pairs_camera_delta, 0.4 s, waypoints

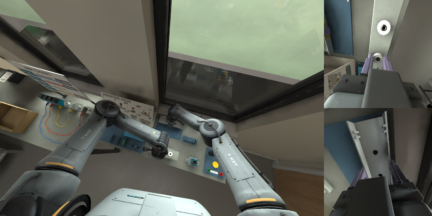R 81 126 960, 0 36 93, 29 -89 35, 66. L -16 305 770, 0 36 93, -29 89 -35, 28. Base. Head 8 69. Camera 967, 0 -36 -93

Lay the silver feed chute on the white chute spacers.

R: position x=+0 y=+0 z=+0 grip=-10 | L: position x=+0 y=+4 z=+9 rotation rx=-0.1 ry=-0.1 rz=-0.3 grip=-28 | base forward=+0 left=+0 turn_left=+0.0
